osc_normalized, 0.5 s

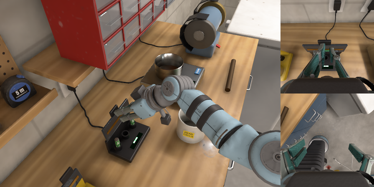R 553 -212 246, 0 0 -100, 0 -100 0, 120. L 444 644 140, 50 51 -70, 71 -71 -1, 13. Camera -6 710 653, 69 -19 -70, -31 -95 -5

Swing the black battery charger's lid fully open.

[0.000, 0.000, 0.000, 0.000, 0.000, 0.000, -1.00, 0.012, -0.073, -0.068, 0.013, -0.021, 0.014, 0.46]
